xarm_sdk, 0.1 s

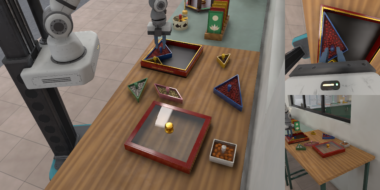R 484 133 68, 1 0 -100, 97 -24 1, 25. Camera 442 -987 741, -5 75 -66, 100 -1 -9
arm.set_servo_cartesian([484.0, 132.9, 67.8, 179.7, -0.4, 76.4])
arm.set_gripper_position(196)

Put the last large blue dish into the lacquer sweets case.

arm.set_servo_cartesian([494.0, 120.4, 84.8, 179.7, -0.3, 76.1])
arm.set_gripper_position(281)
